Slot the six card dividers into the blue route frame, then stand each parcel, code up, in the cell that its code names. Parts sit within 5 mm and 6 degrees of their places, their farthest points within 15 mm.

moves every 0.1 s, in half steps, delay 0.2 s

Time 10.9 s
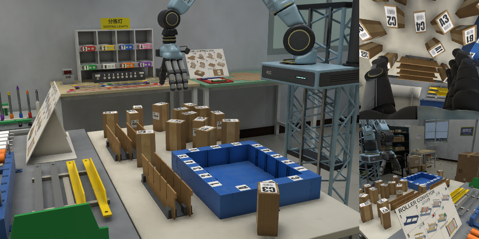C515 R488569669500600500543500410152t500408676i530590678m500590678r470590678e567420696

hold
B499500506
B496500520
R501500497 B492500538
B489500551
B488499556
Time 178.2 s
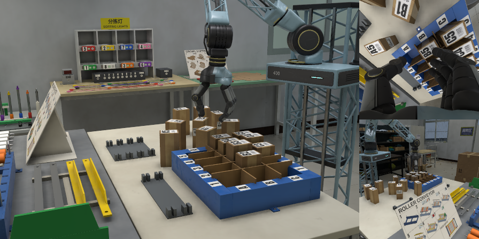C515 R528585587493600502594507468060t500456676i530539678m500539678r470538678e541448678

R360502529497570499500t500501500e477532512
R362504529497570499500r500501500
R369504528497566499500
R380508524496560500500
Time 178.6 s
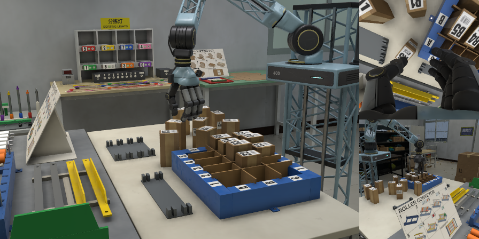C515 R496586594498600503562504422056t500458676i530538678m500538678r470539678e536454682

R397506522496552502500
R413508519496544502500e481534498
R433510513498532501500e483530497
R452514511498524501500e487526496
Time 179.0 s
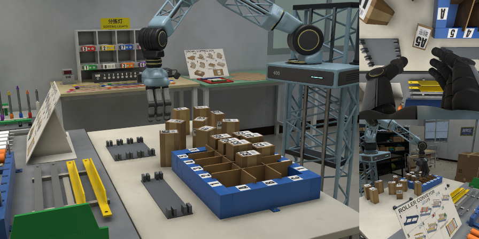C515 R472587599500600501525501403056t500459676i530538678m500538678r470539678e531462681

R471520505499514503500e490518494
R487528502e491518496
R497528499
R502524499
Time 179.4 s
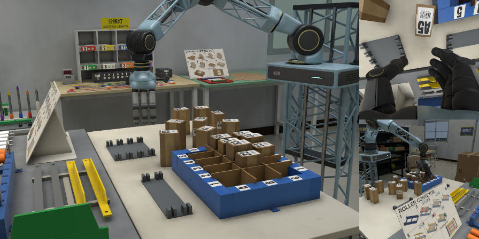C515 R464590601501600500510500400056t500459676i530538678m500538678r470539678e528468681

R502514499
R500504500500502500500
hold
hold
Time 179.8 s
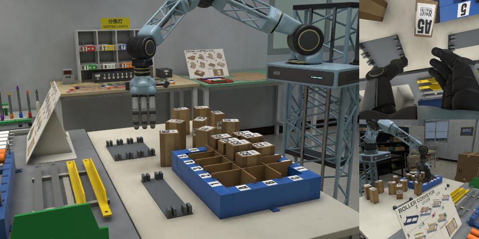C515 R463595601500600500510500400056t500459676i530538678m500538678r470539678e527470680

R507490501
R516480501
R540472500
R564472499500502500500
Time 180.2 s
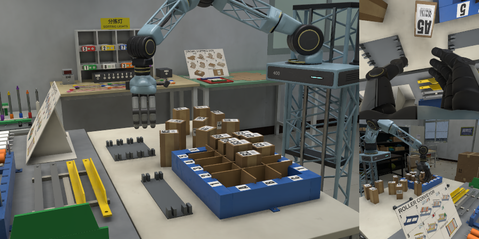C515 R464593601500600500509500400056t500459676i530538678m500538678r470539678e527470680

R580476498
R581482497500502500500e529452513
R569496499500502500500
R552508501
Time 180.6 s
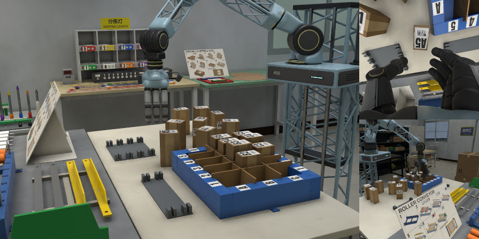C515 R475589601500600500508500400056t500459676i530538678m500538678r470539678e533460681

R530522501
R513532500
R502530499
R500522500
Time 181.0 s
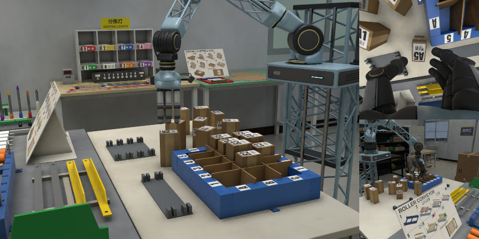C515 R486591601499600500507500400056t500459676i530538678m500538678r470539678e536455682

R500510500
hold
hold
R498510501500502500500
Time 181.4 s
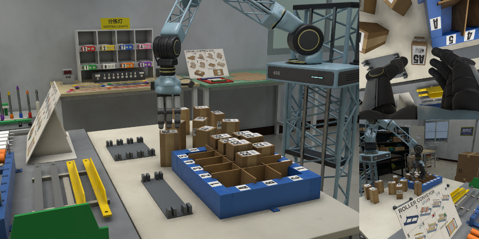C515 R486595601500600500507500400056t500459676i530538678m500538678r470539678e534457681

R498522501
R498536501499502498500
R500544500
R500548500e483530497
R500542500t500502500i500498500m500498500r500498500e485526496
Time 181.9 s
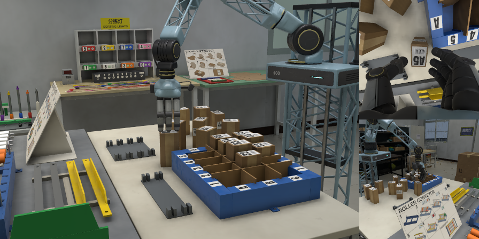C515 R486598601500600500506500400056t500459676i530538678m500538678r470539678e533460680

R501532502t500505500i500495500m500495500r500495500
R501520502t500505500m500495500r500495500
R500510500t500505500i500495500m500495500r500495500
Rt500505500i500495500m500496500r500495500
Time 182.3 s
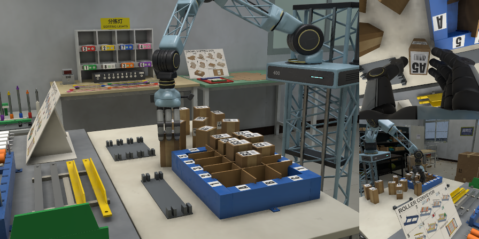C515 R486607601501600500506500400053t500460676i530537678m500536678r470537678e530465679

R500500500t500502500i500499500m500499500r500499500
Rt500505498i500499499m500498499r500498499
R500498500t500508498i500497499m500496499r500497499
R500486500t500509498i500496499m500495499r500496499
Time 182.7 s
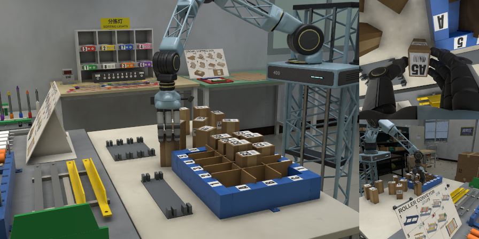C515 R486609601500600500506500400045t500464676i530533678m500533678r470533678e529466679

R500468500t500509498i500494499m500494499r500494499
R500436500t500509498
R501406497m500494499e530452521
R506382495500498500500e538440523
R514372488500496500500e544436521
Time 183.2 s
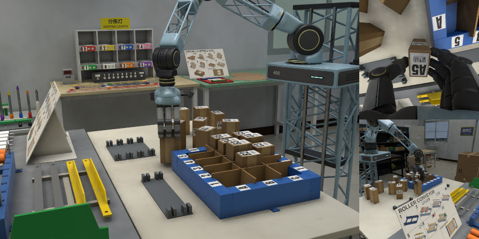C515 R486603601500600500506500400043t500465676i530532678m500532678r470532678e531462680

R527372478500492500500e547434510
R542384463502488499500e545442500
R563414446502482499500
R575444436502478499500
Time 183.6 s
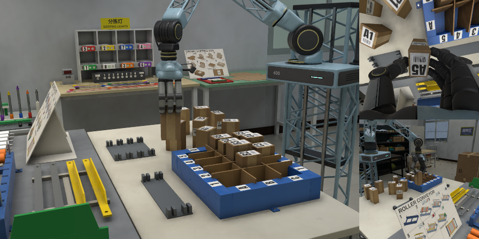C515 R489578599499600499509499400043t500465676i530532678m500532678r470532678e540449684

R581472433500476500500
R576488437499476498500e509492469
R562500449499480498500e500502473
R547510461500486500500e495506476
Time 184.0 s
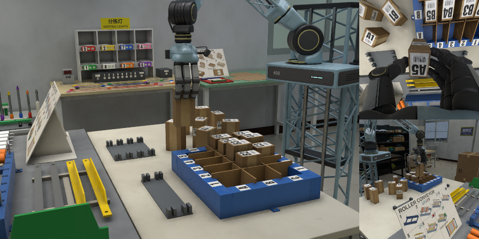C515 R503564587499600500523500403043t500465676i530532678m500532678r470532678e547441679

R530522476500492500500e493510481
R514530488
R502530499
R500522500
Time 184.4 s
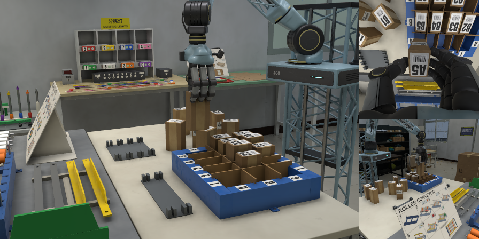C515 R514566578499600500534500406043t500465676i530532678m500532678r470532678e547441674

R502512499
hold
hold
hold
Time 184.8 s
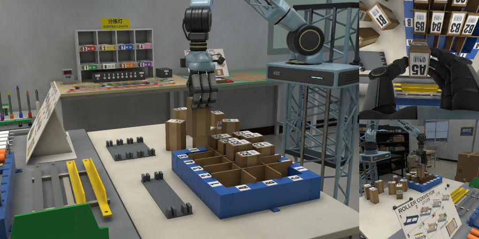C515 R514571578500600500534500406043t500465676i530532678m500532678r470532678e545443672

hold
R501512502499498498500
R502528504
R502556504499500498500
R501576502
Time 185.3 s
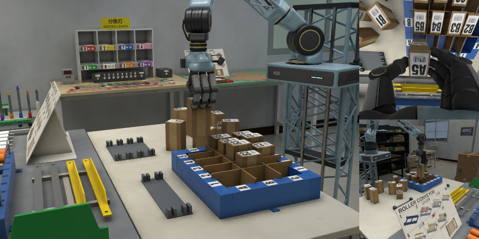C515 R514572578500600500534500406043t500465676i530532678m500532678r470532678e545444672

R500590500e465548479
R500590500500500500500
R501584502
R503572501
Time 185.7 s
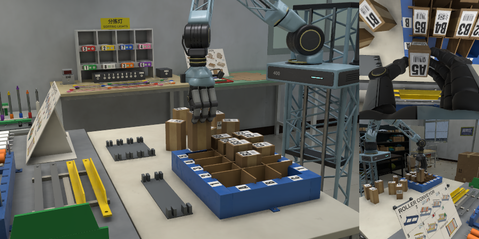C515 R514587578501600500534499406043t500465676i530532678m500532678r470532678e540451669

R502554499
R500538500
R500526500
R500518500e490516498
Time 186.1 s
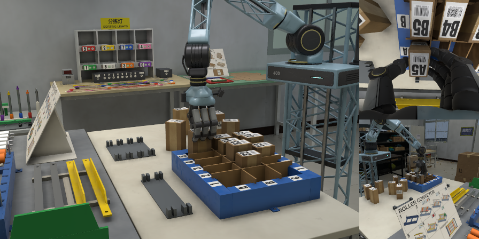C515 R514602578501600500534499406043t500465676i530532678m500532678r470532678e535459664

R500510500e493510504
Re496504502
hold
hold
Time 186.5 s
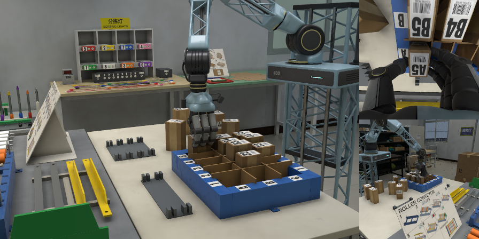C515 R514607578501600500534499406043t500465676i530532678m500532678r470532678e533462664

R500500500t500507498i500496499m500496499r500496499
R500502500t500502500i500499500m500498500r500499500
Rt500499500i500501500m500501500r500501500
hold
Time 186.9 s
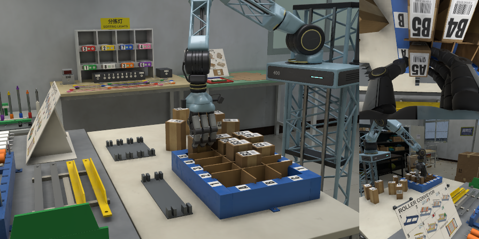C515 R514607578501600499534499406043t500465676i530532678m500532678r470532678e533462664

Rt500499500i500501500m500501500r500501500
Ri500501500m500501500r500501500
Rt500497500i500503500m500503500r500503500
Rt500496500i500504500m500504500r500504500
Ri500503500
R500498500t500499500
R500486500i500501500
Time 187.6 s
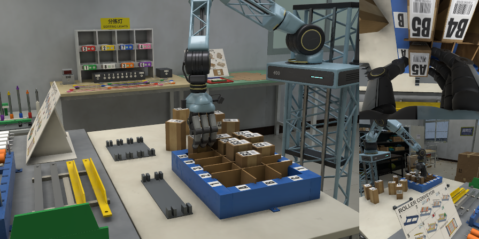C515 R514607578501600499534499406050t500462676i530535678m500535678r470536678e533462663

R500472500t500499500i500502500m500502500r500502500
R501454502t500495500i500505500m500505500r500505500
R502444504t500492500i500508500m500508500r500508500
R504444516500510500500t500489500i500511500m500511500r500510500
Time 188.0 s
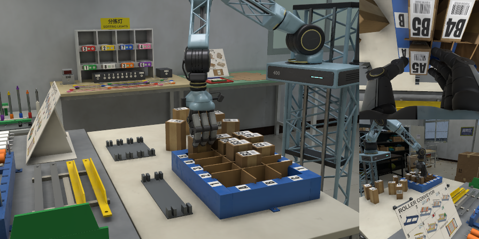C515 R514605578501600499534499406054t500460676i530537678m500537678r470538678e534460664

R506452535500522500500t500489500i500511500m500510500r500510500
R513462563500538500500
R518470585502552499500i500504500e544440547
R521478606502564499500e550438551
